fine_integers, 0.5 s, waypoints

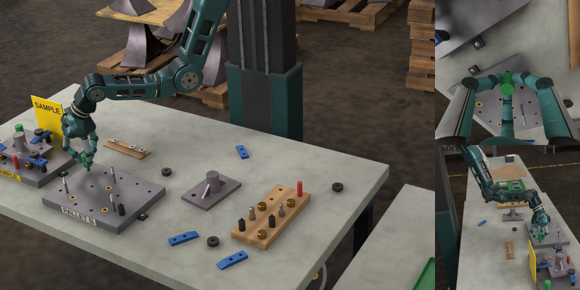R 440 -291 70, -1 0 -100, -55 83 1, 21, tips 0 -18 152, 16 9 152, -17 10 153. Base. Camera 1520 1020 1080, -68 -51 -52, -56 82 -8
44040,-29135,6996,9052,-30045,-82,2063,0,-1795,15226,1596,922,15157,-1685,973,15290,0,0,0

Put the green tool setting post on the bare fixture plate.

44054,-29156,5100,9058,-30054,-69,529,0,-703,14731,737,416,14747,-388,-26,14500,0,-1,0
